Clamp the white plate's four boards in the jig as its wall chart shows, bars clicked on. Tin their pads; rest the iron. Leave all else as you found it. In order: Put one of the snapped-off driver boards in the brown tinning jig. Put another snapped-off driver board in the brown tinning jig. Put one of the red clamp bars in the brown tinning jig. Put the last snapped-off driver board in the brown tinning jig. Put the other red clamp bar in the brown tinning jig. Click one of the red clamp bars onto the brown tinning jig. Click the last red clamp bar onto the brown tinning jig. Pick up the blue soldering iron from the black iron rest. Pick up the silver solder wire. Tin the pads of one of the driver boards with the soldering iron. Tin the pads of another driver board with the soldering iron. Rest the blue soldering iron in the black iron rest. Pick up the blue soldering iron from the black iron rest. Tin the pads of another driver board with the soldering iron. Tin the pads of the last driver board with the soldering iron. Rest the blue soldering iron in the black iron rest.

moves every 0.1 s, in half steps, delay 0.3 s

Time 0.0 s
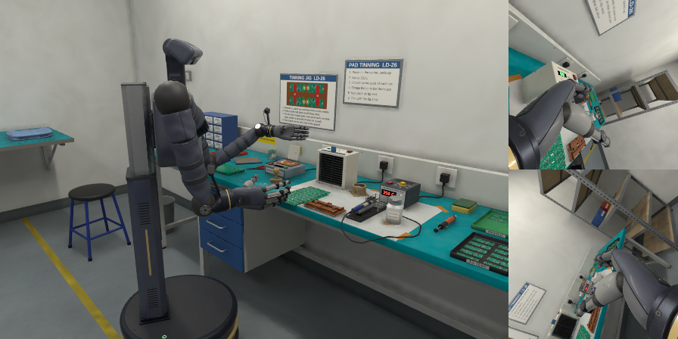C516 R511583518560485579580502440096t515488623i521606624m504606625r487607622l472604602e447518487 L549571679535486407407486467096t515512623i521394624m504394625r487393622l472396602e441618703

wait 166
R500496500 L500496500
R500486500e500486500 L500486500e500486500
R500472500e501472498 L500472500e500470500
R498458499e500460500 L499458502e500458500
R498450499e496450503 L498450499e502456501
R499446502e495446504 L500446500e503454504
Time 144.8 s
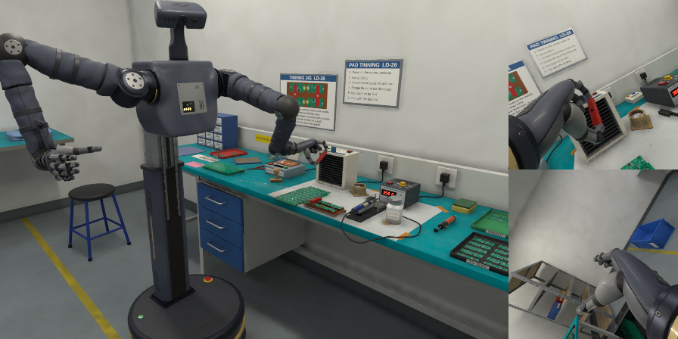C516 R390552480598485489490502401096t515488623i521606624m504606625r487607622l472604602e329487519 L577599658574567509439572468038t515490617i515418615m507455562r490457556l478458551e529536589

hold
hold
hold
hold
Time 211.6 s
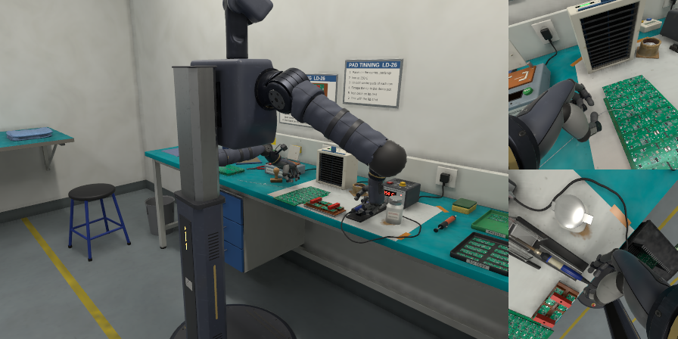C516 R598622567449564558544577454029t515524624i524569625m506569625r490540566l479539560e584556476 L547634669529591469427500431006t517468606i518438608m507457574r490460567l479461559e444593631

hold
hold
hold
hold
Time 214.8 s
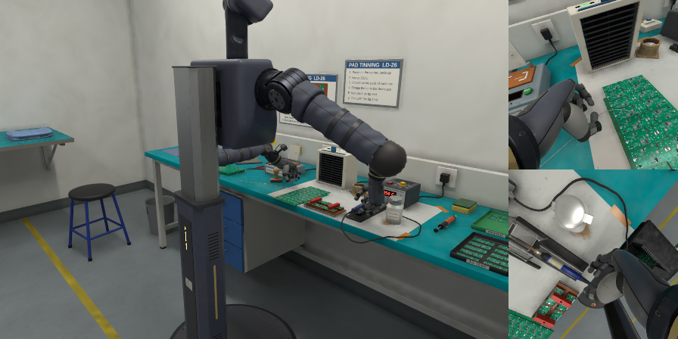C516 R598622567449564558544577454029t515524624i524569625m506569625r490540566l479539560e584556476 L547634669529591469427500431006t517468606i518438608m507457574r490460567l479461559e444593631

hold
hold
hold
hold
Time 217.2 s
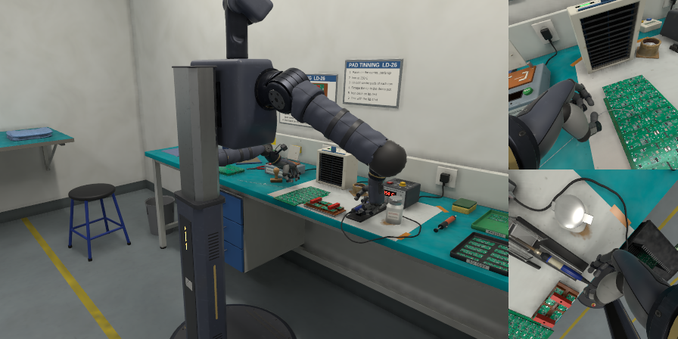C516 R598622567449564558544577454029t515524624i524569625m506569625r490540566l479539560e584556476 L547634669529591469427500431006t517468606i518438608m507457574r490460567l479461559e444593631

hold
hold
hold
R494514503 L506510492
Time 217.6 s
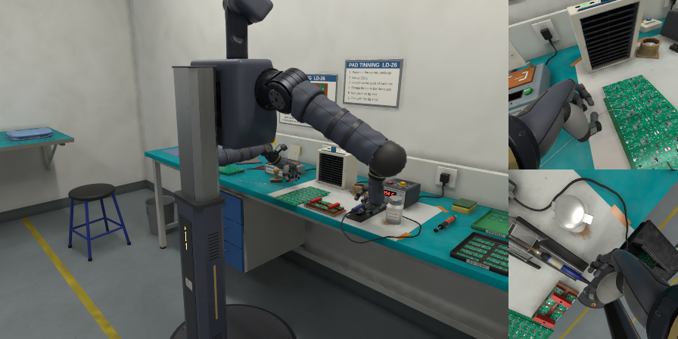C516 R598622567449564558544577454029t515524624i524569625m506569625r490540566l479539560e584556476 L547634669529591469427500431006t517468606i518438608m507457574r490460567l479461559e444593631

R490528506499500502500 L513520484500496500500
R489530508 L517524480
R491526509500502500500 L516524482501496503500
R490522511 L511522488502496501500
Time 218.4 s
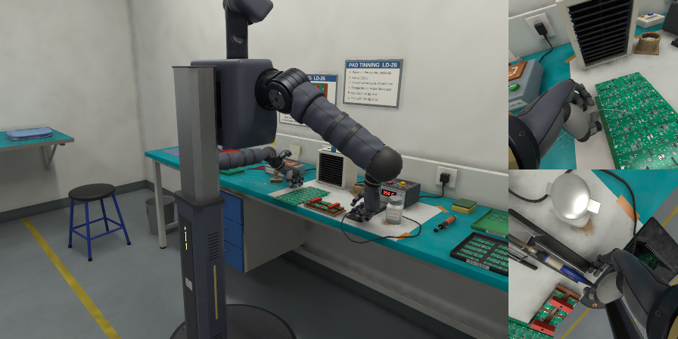C516 R595629570449564558544577453029t515524624i524569625m506569625r490540566l479539560e582560479 L551641665530591471430500429006t517468606i518438608m507457574r490460567l479461559e447595626

hold
hold
Rt500504500i500496500m500496500 Lt500496500i500504500
Rt500505500m500495500 Li500505500
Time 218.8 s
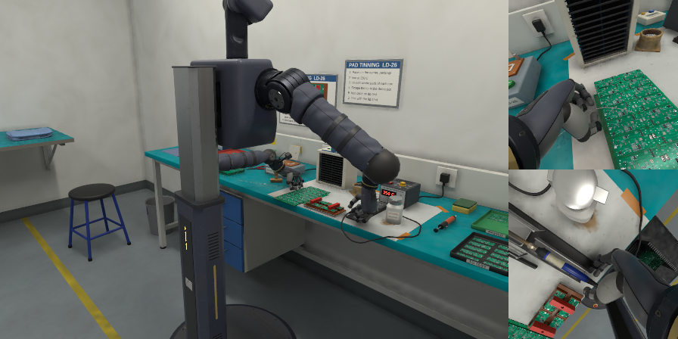C516 R593632571449564558544577453029t515524624i524569625m506569625r490540566l479539560e582562481 L551643665530591470430500429005t518468606i518439608m507457574r490460567l479461559e448595626

Ri500495500m500495500 Lt500496500i500505500
Rt500504500i500495500m500495500 Li501505500
Rt500503500i500495500m500495500 Lt500498500i501505500
Rt500503500i500495500m500495500 Li501505500
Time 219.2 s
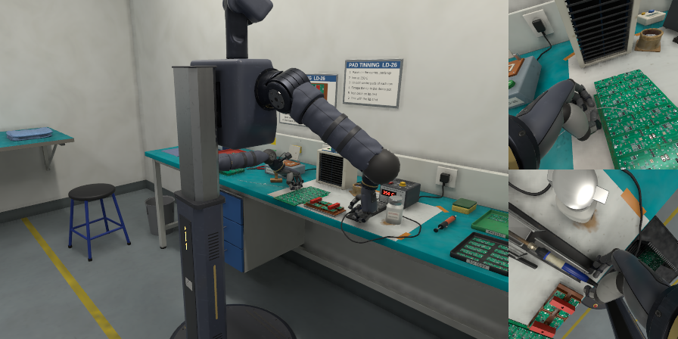C516 R593632571449564558544577453022t515528624i524565625m506565625r490540566l479539560e582562481 L551643665530591471430500429000t518465606i518442608m507457574r490460567l479461559e448595626

Rt500503500i500495500m500495500 Lt500498500i500503500
Rt500504500i500495500m500495500 Lt499497500i500504499
Rt500499500i500495500m500495500 Lt499496501i500504499
Ri500498500m500494500
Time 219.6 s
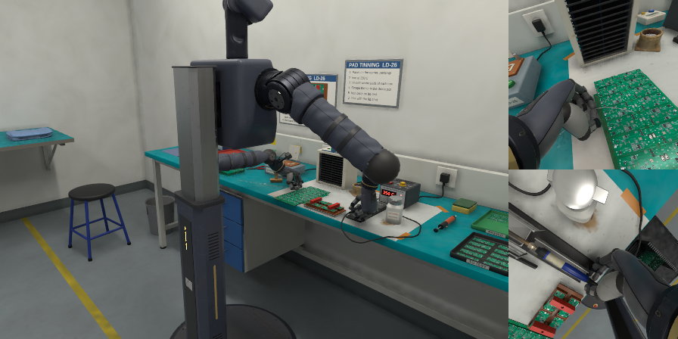C516 R593632571449564558544577453012t515532624i524559625m506559626r490540566l479539560e582562481 L551643665530591470430500429000t518463606i520448608m507457574r490460567l479461559e448595626

Rt500505499i499497499m500498499 Lt500496500
Rt501515496i499495498m500497497r500500498l500500498 Lt500496500
Rt502522493i498492497m500494496r500500497l501500497 Lt500495500
Rt501515495i499494497m499494496r500500497
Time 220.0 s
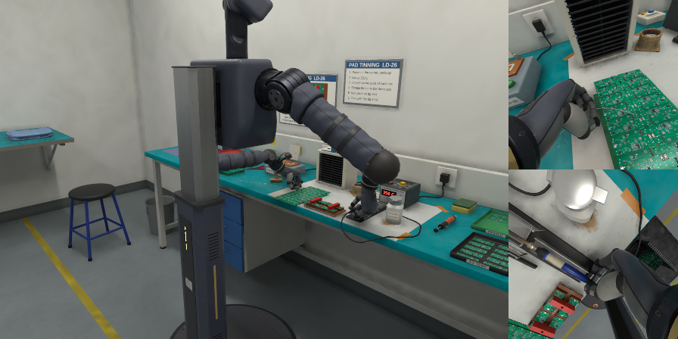C516 R593632571449564558544577453009t515530624i524556626m506553626r490540566l479539560e582562481 L551643665530591470430500429000t518460607i519450608m507457574r490460567l479461559e448595626

Rt501513496i498493497r500500497l501501497 Lt500495499
Rr500500497 Lt500495499
Rr500500497l500500498 Li501501499
Rm500494497r500500497l500500498 Lt500495499
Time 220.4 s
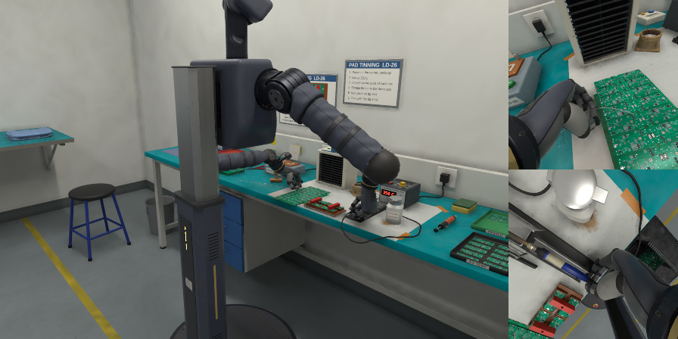C516 R593632571449564558544577453006t515534624i524556625m506555625r490540563l479539557e582562481 L551643665530591470430500429000t518459607i519449609m507457574r490460567l479461559e448595626

Lt500495499i500501499
Rr500501497l500501498 Lt500498498i500503498r500500499
Lt500494495i501508495m500500498r500500497l500500498
Lt501490493i502511493m500500497
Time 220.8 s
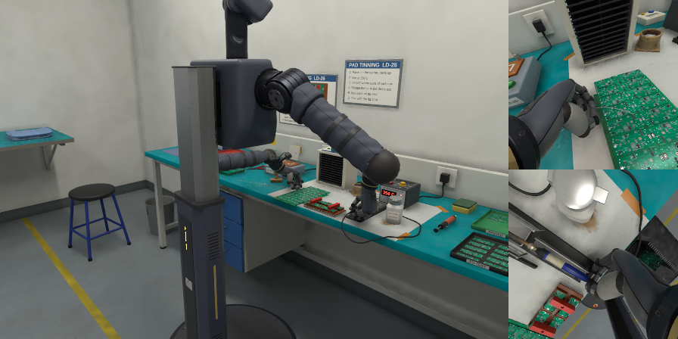C516 R593632571449564558544577453006t515534624i523556625m506555625r490540559l479540554e582562481 L551643665530591471430500429000t518458607i520448609m507457574r490460567l479461559e448595626

Rr499501499l500501498 Lt501488493i502511493m500500497r500500497l501500497
Lm500500497r500500497
Lm500500497r500500497l501500498
Rr500501499 Lm500500497r500500497l500500498
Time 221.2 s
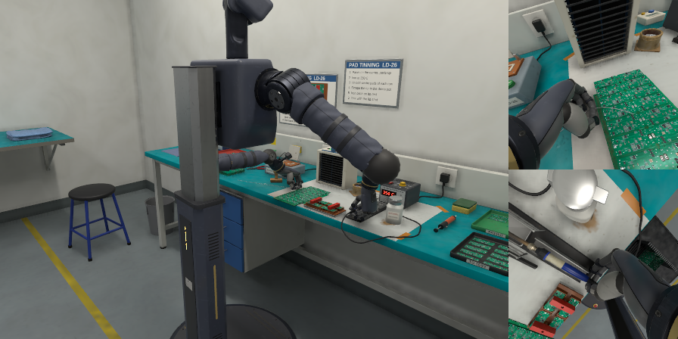C516 R593632571449564558544577453006t515534624i523556625m506555625r490541557l479541552e582562481 L551643665530591470430500429000t518458607i519449608m507457571r490460564l479461558e448595626

Lm500500497r500500497l500500498
Lm500500497l500500498
Lm500500497r500499497l500499498
Lm500500497l500499498
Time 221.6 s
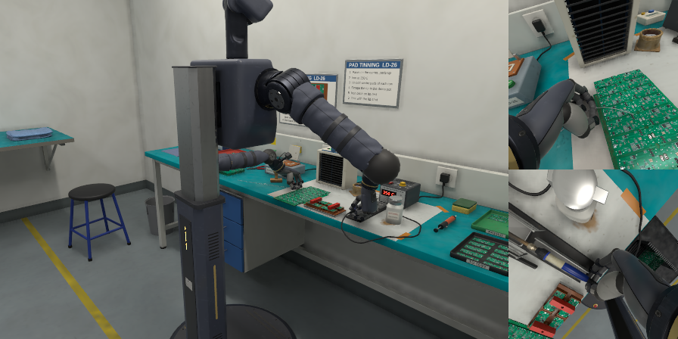C516 R593632571449564558544577453006t515534624i523556625m506555625r490542556l478542551e582562481 L551643665530591470430500429000t518458607i520449608m507457568r490460560l479461555e448595626

Lm500499498
Lr499499499l500499499
Lm500499499
Lr500499499l500499499
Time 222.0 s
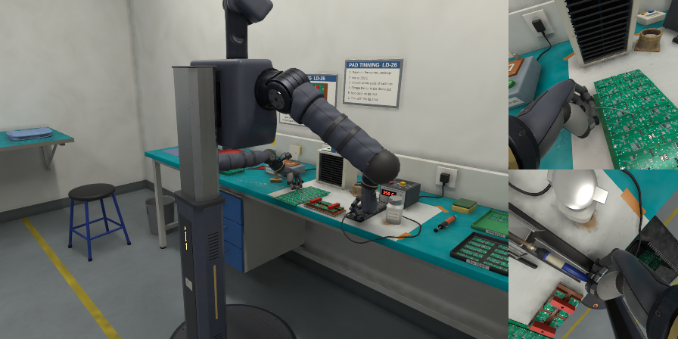C516 R593632571449564558544577453006t515534624i523556625m506555625r490542556l478542551e582562481 L551643665530591470430500429000t518458607i520449608m507456564r490459557l479460552e448595626

Lr500498499
hold
hold
hold
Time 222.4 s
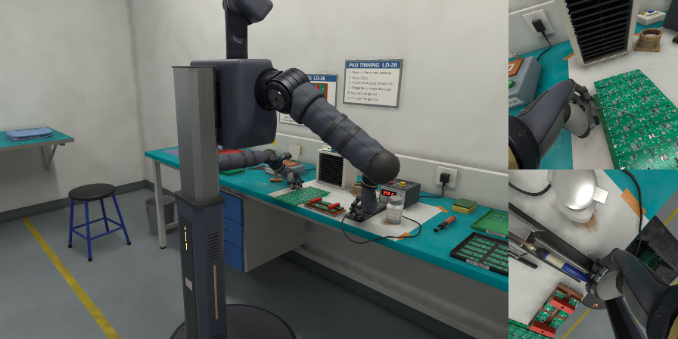C516 R593632571449564558544577453006t515534624i523556625m506555625r490542556l478542551e582562481 L551643665530591470430500429000t518458607i520449608m507455563r490458556l478458551e448595626

hold
hold
hold
hold
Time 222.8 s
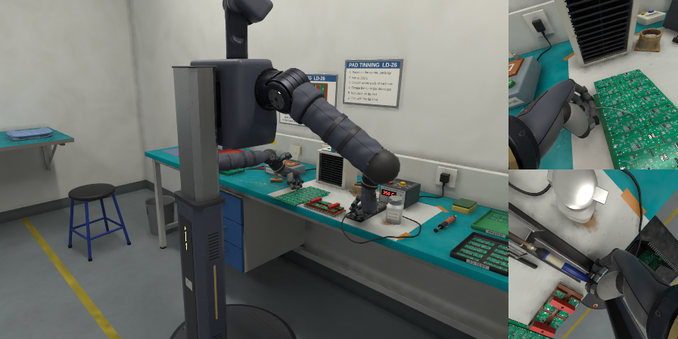C516 R593632571449564558544577453006t515534624i523556625m506555625r490542556l478542551e582562481 L551643665530591470430500429000t518458607i520449608m507455563r490457556l478458551e448595626

hold
hold
hold
hold
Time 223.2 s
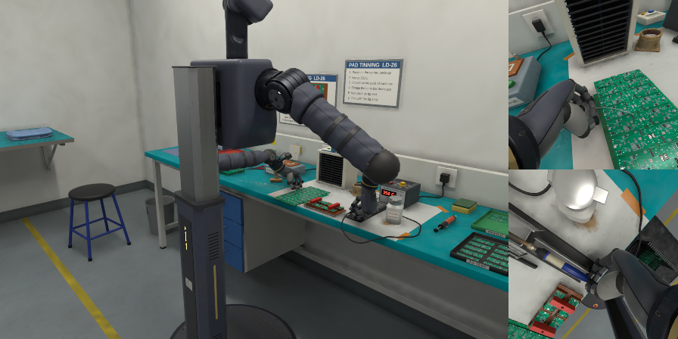C516 R593632571449564558544577453006t515534624i523556625m506555625r490542556l478542551e582562481 L551643665530591470430500429000t518458607i520449608m507455563r490457556l478458551e448595626

hold
hold
hold
hold
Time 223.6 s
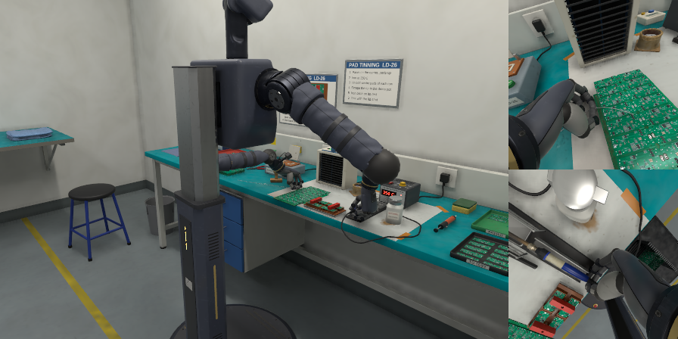C516 R593632571449564558544577453006t515534624i523556625m506555625r490542556l478542551e582562481 L551643665530591470430500429000t518458607i520449608m507455563r490457556l478458551e448595626

hold
hold
hold
hold
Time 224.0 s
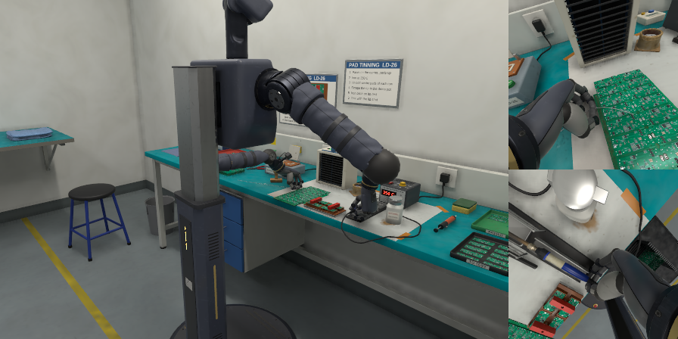C516 R593632571449564558544577453006t515534624i523556625m506555625r490542556l478542551e582562481 L551643665530591470430500429000t518458607i520449608m507455563r490457556l478458551e448595626

hold
hold
hold
hold
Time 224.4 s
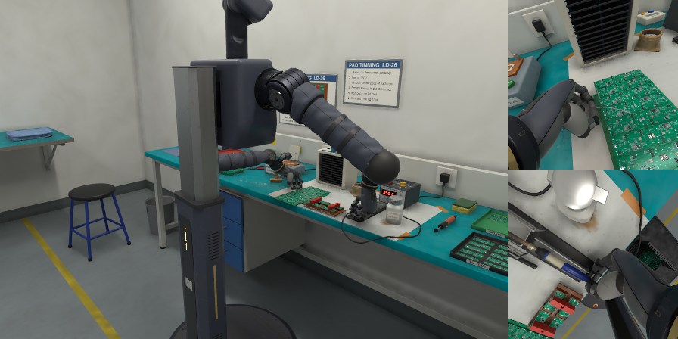C516 R593632571449564558544577453006t515534624i523556625m506555625r490542556l478542551e582562481 L551643665530591470430500429000t518458607i520449608m507455563r490457556l478458551e448595626

hold
hold
hold
hold
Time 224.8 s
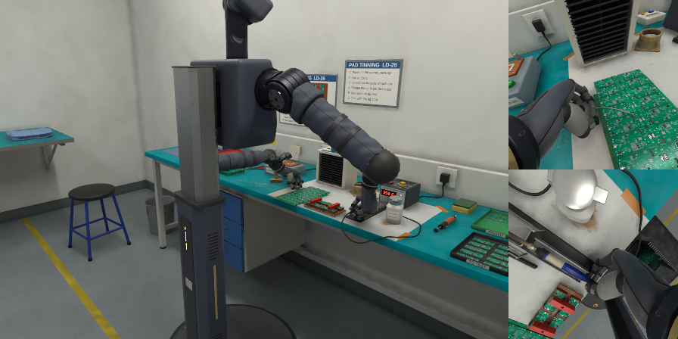C516 R593632571449564558544577453006t515534624i523556625m506555625r490542556l478542551e582562481 L551643665530591470430500429000t518458607i520449608m507455563r490457556l478458551e448595626

hold
hold
hold
hold
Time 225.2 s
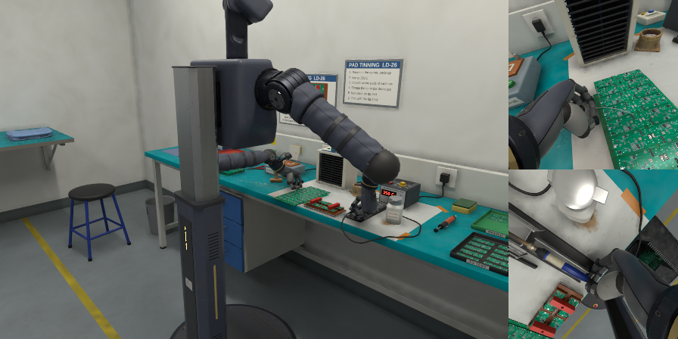C516 R593632571449564558544577453006t515534624i523556625m506555625r490542556l478542551e582562481 L551643665530591470430500429000t518458607i520449608m507455563r490457556l478458551e448595626

hold
hold
hold
hold
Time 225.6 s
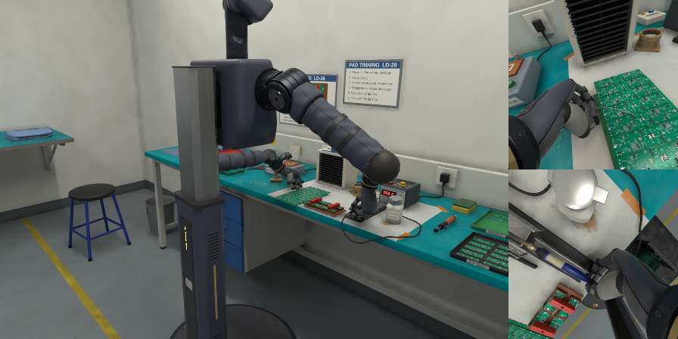C516 R593632571449564558544577453006t515534624i523556625m506555625r490542556l478542551e582562481 L551643665530591470430500429000t518458607i520449608m507455563r490457556l478458551e448595626

hold
hold
hold
hold
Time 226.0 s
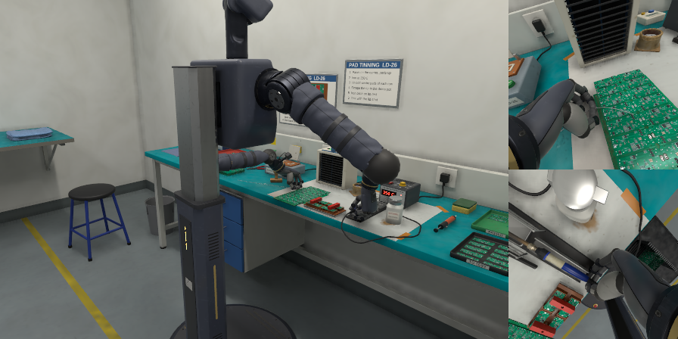C516 R593632571449564558544577453006t515534624i523556625m506555625r490542556l478542551e582562481 L551643665530591470430500429000t518458607i520449608m507455563r490457556l478458551e448595626

Rt501514496m500494498r500501500
hold
hold
hold
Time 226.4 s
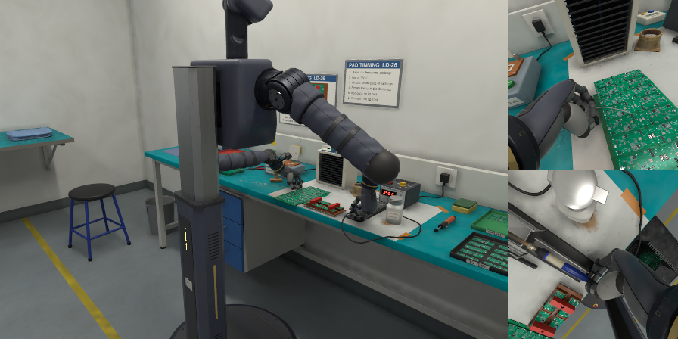C516 R593632571449564558544577453006t515534624i523556625m506555625r490542556l478542551e582562481 L551643665530591470430500429000t518458607i520449608m507455563r490457556l478458551e448595626

hold
hold
hold
hold
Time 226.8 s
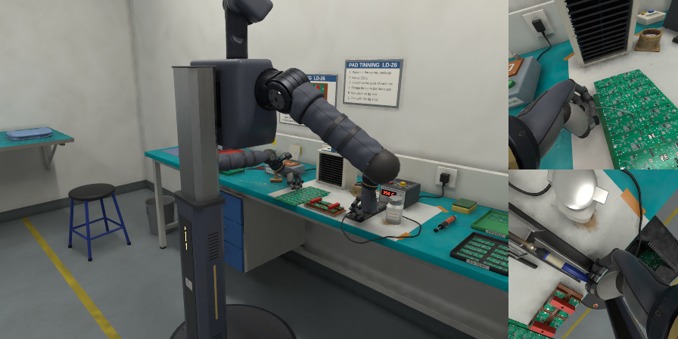C516 R593632571449564558544577453006t515534624i523556625m506555626r490543556l478542551e582562481 L551643665530591470430500429000t518458607i520449608m507455563r490457556l478458551e448595626

hold
hold
hold
hold
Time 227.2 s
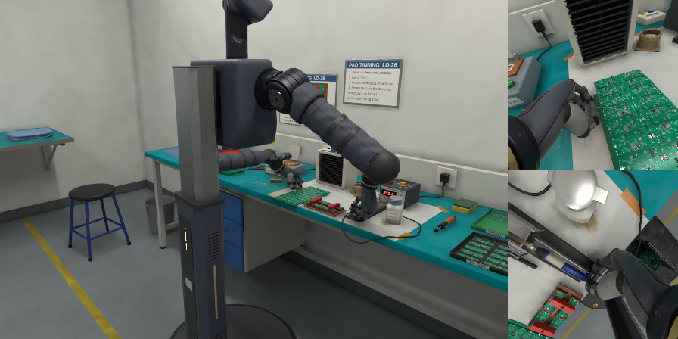C516 R593632571449564558544577453006t515534624i523556625m506555626r490543556l478542551e582562481 L551643665530591470430500429000t518458607i520449608m507455563r490457556l478458551e448595626

hold
hold
hold
hold
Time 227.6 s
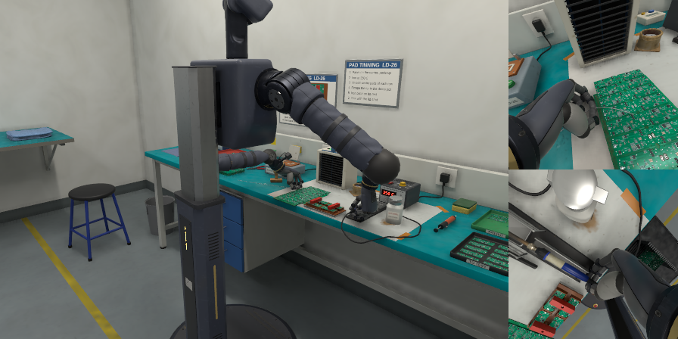C516 R593632571449564558544577453006t515534624i523556625m506555626r490543556l478542551e582562481 L551643665530591470430500429000t518458607i520449608m507455563r490457556l478458551e448595626

hold
hold
hold
hold
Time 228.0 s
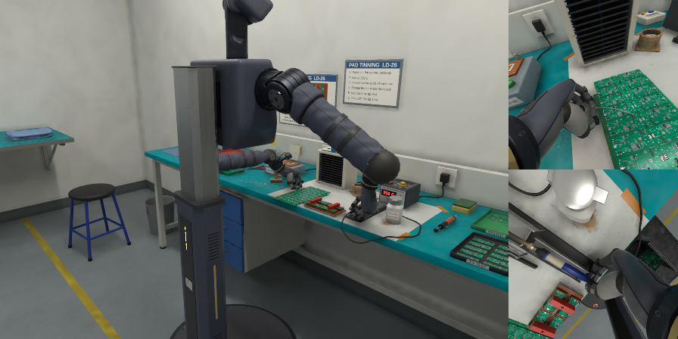C516 R593632571449564558544577453006t515534624i523556625m506555626r490543556l478542551e582562481 L551643665530591470430500429000t518458607i520449608m507455563r490457556l478458551e448595626

hold
hold
hold
hold
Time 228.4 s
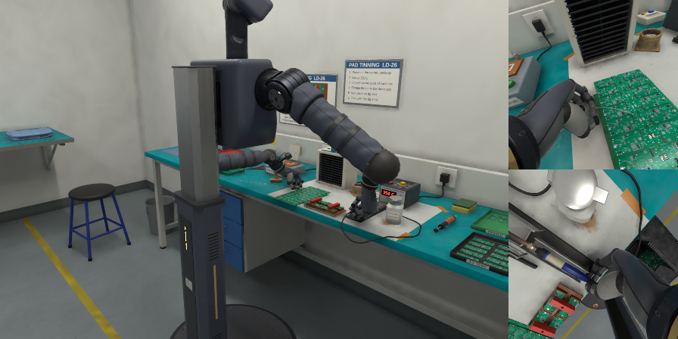C516 R593632571449564558544577453006t515534624i523556625m506555626r490543556l478542551e582562481 L551643665530591470430500429000t518458607i520449608m507455563r490457556l478458551e448595626

R500498500 L499502502
R500492500 L499494502
R500482500t502514495i499493498m499493496 L499486502
R502478501 L500480500t501490494i501509494
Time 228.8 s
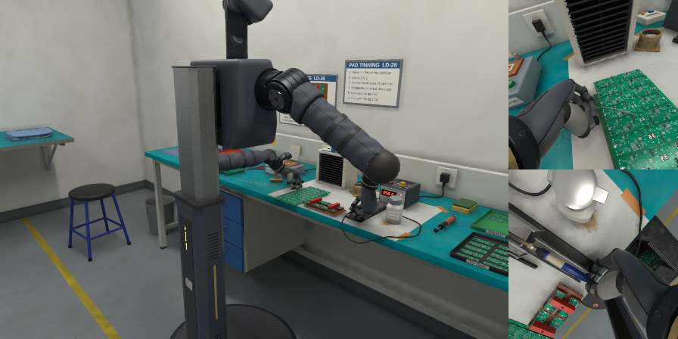C516 R593631571449564558544577453006t515534624i523556625m506555626r490543556l478542551e582562481 L551643665530591470430500429000t518458607i520449608m507455563r490457556l478458551e448595626

R500480500 L498480499t501494496i500506496
R500488500 L498486499t501495497i500505497
Rm500495498
hold
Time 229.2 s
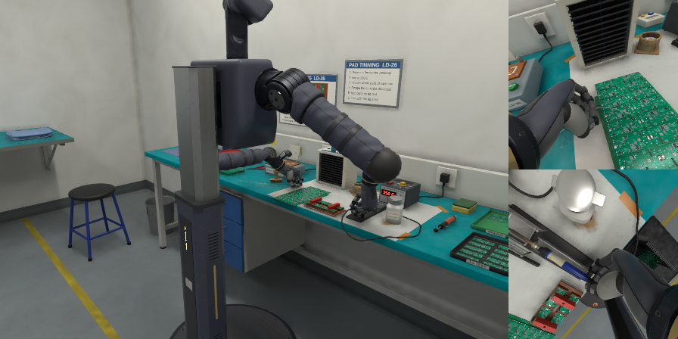C516 R593628571449564558544577453006t516535624i524557626m506554625r490543556l478542551e582561480 L551640665530591470430500429000t517458606i520449608m507455563r490457556l478458551e448595626

hold
hold
L500500500
hold
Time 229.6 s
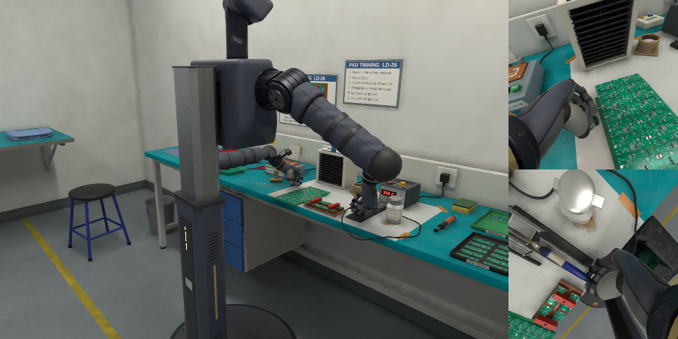C516 R593627571449564558544577453006t516535624i524557626m506555625r490543556l478542551e583560480 L551639665530591470430500429000t517458607i519449608m507455562r490457556l478458551e447595626

hold
Rt500513495
hold
hold
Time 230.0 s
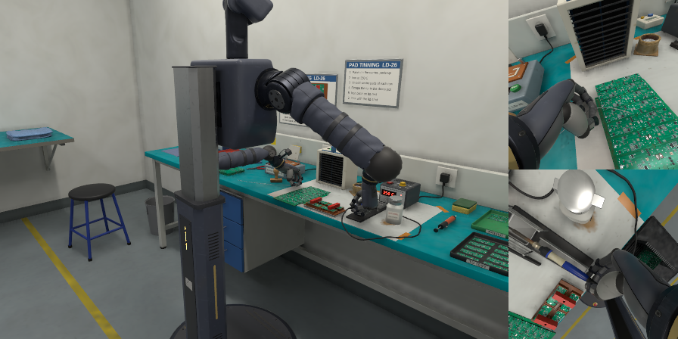C516 R593627571449564558544577453006t516535624i524557626m506555625r490543556l478542551e583560480 L551639665530591470430500429000t517458607i519449608m507455562r490457556l478458551e448595626

hold
hold
hold
hold
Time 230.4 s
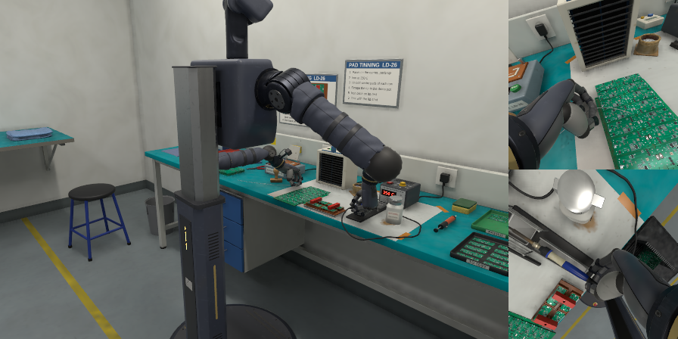C516 R593627571449564558544577453006t516535624i524557626m506555625r490543556l478542551e583560480 L551639665530591470430500429000t517458607i519449608m507455562r490457556l478458551e448595626

Rt499513496i499491496
hold
hold
Ri498493498
